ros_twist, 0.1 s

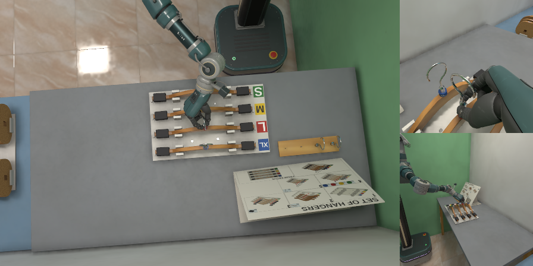R 594 -329 931, 52 25 -82, 44 -90 1, 0, tips 15 36 124, 17 57 125, 7 45 63, -10 42 56, -22 42 51. Base. Camera 782 -352 2119, -13 1 -99, 9 100 -1

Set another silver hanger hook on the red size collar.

twist: {linear: {x: 0.000, y: 0.000, z: 0.000}, angular: {x: 0.00, y: 0.00, z: 0.00}}
gripper: {position: 0.000}
thumb: {thumb_x: 0.000, thumb_y: 0.000, thumb_z: 0.000}
index: {index_x: 0.000, index_y: 0.000, index_z: 0.000}
middle: {middle_x: 0.000, middle_y: 0.000, middle_z: 0.000}
ring: {ring_x: 0.000, ring_y: 0.000, ring_z: 0.000}
little: {little_x: 0.000, little_y: 0.000, little_z: 0.000}
cmd_vel: {linear: {x: 0.000, y: 0.000}, angular: {z: 0.00}}
